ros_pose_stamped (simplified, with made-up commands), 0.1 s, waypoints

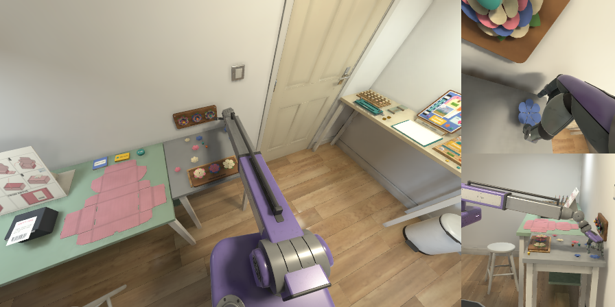R 937 45 34, 0 0 -100, 98 -20 0, 38, tips 15 8 122, 16 87 123, 6 36 86, -9 31 78, -18 32 70. Base. Camera 33 160 816, 63 -10 -77, -15 -99 0
pose: {position: {x: 0.9370, y: 0.0449, z: 0.0345}, orientation: {x: 0.775, y: 0.632, z: 0.001, w: 0.001}}
gripper: {position: 0.0380}
thumb: {thumb_x: 0.0150, thumb_y: 0.0082, thumb_z: 0.1221}
index: {index_x: 0.0156, index_y: 0.0866, index_z: 0.1226}
middle: {middle_x: 0.0060, middle_y: 0.0359, middle_z: 0.0865}
ring: {ring_x: -0.0086, ring_y: 0.0313, ring_z: 0.0782}
little: {little_x: -0.0183, little_y: 0.0322, little_z: 0.0701}
base: {forward: 0.0000, left: 0.0000, turn_left: 0.000}

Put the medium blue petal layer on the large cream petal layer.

pose: {position: {x: 0.9370, y: 0.0449, z: 0.0245}, orientation: {x: 0.775, y: 0.632, z: 0.001, w: 0.001}}
gripper: {position: 0.0390}
thumb: {thumb_x: 0.0149, thumb_y: 0.0077, thumb_z: 0.1216}
index: {index_x: 0.0155, index_y: 0.0864, index_z: 0.1229}
middle: {middle_x: 0.0059, middle_y: 0.0361, middle_z: 0.0861}
ring: {ring_x: -0.0087, ring_y: 0.0312, ring_z: 0.0778}
little: {little_x: -0.0175, little_y: 0.0328, little_z: 0.0703}
base: {forward: 0.0002, left: -0.0009, turn_left: 0.000}
